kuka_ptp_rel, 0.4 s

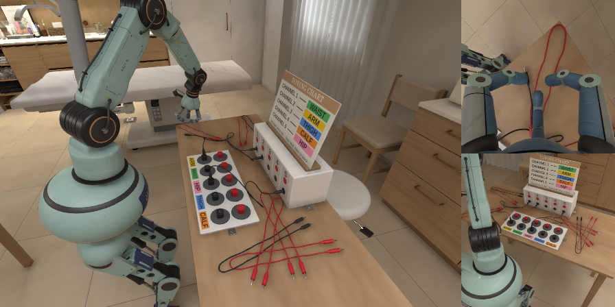R joints -44 32 107 21 39 5, 267 392 74, -24 21 -95, 91 39 -14, 29, tips 0 -27 133, 18 10 133, -17 10 133. Torso joints 272. Base. Camera 232 -704 612, 18 80 -57, 97 -24 -2

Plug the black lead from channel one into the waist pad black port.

PTP_REL {A1 2.08, A2 1.02, A3 -1.63, A4 0.36, A5 2.39, A6 -27.80}
GRIP(16.8)
SET_thumb({thumb_x 0.0, thumb_y 6.0, thumb_z -2.4})
SET_index({index_x -4.7, index_y -1.7, index_z -3.0})
SET_middle({middle_x 5.4, middle_y -3.0, middle_z -3.1})
